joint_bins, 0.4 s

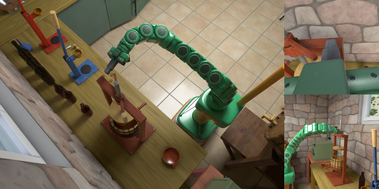R joints 11 10 27 3 28 28 -65, 621 -518 1451, 97 15 -17, 15 -99 0, 0. Camera 865 -58 2294, -29 -27 -92, -67 74 0

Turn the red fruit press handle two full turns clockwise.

138 112 126 150 94 107 126 0
